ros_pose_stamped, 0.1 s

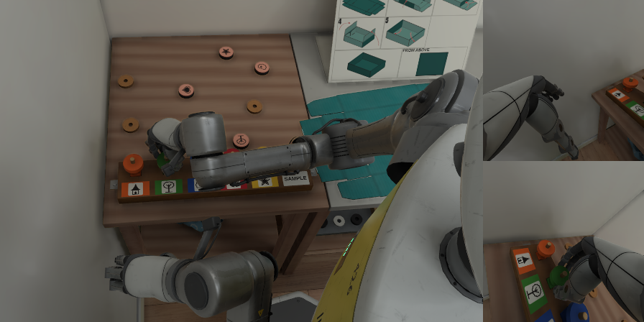R 542 -192 850, 0 1 -100, 95 -30 0, 37, tips 14 22 134, 26 76 135, 6 76 135, -11 46 60. L 410 46 926, 19 -29 -94, -86 -51 -2, 104, tips 9 10 133, 25 -112 135, 6 -113 135, -11 -113 131. Base. Camera 202 209 1718, 19 -48 -86, -88 -47 7
right_pose: {position: {x: 0.5424, y: -0.1922, z: 0.8503}, orientation: {x: -0.808, y: -0.590, z: -0.006, w: 0.004}}
right_gripper: {position: 0.0373}
right_thumb: {thumb_x: 0.0140, thumb_y: 0.0224, thumb_z: 0.1337}
right_index: {index_x: 0.0259, index_y: 0.0761, index_z: 0.1352}
right_middle: {middle_x: 0.0063, middle_y: 0.0757, middle_z: 0.1349}
right_ring: {ring_x: -0.0111, ring_y: 0.0464, ring_z: 0.0605}
left_pose: {position: {x: 0.4096, y: 0.0463, z: 0.9263}, orientation: {x: 0.855, y: -0.488, z: 0.158, w: 0.080}}
left_gripper: {position: 0.1037}
left_thumb: {thumb_x: 0.0088, thumb_y: 0.0099, thumb_z: 0.1331}
left_index: {index_x: 0.0249, index_y: -0.1124, index_z: 0.1349}
left_middle: {middle_x: 0.0065, middle_y: -0.1126, middle_z: 0.1353}
left_ring: {ring_x: -0.0114, ring_y: -0.1133, ring_z: 0.1313}
base: {forward: 0.0000, left: 0.0000, turn_left: 0.000}

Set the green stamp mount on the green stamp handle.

right_pose: {position: {x: 0.5416, y: -0.1905, z: 0.8484}, orientation: {x: -0.890, y: -0.456, z: 0.000, w: -0.002}}
right_gripper: {position: 0.0226}
right_thumb: {thumb_x: 0.0138, thumb_y: 0.0435, thumb_z: 0.1289}
right_index: {index_x: 0.0244, index_y: 0.0660, index_z: 0.1331}
right_middle: {middle_x: 0.0063, middle_y: 0.0648, middle_z: 0.1319}
right_ring: {ring_x: -0.0111, ring_y: 0.0461, ring_z: 0.0602}
left_pose: {position: {x: 0.4097, y: 0.0467, z: 0.9262}, orientation: {x: 0.855, y: -0.488, z: 0.158, w: 0.080}}
